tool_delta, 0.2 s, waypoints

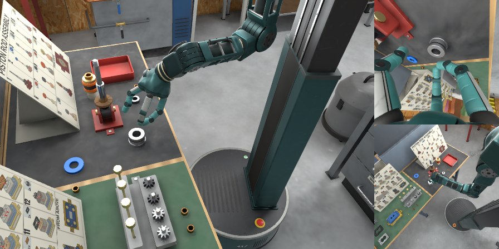R -109 671 644, -35 84 -41, 76 -1 -66, 42, tips 0 -72 152, 7 4 152, -7 4 152. Camera 1609, 3 73 68, 100 -4 0

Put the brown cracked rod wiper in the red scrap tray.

R498459465501500500497t500500500i498499499m502499499
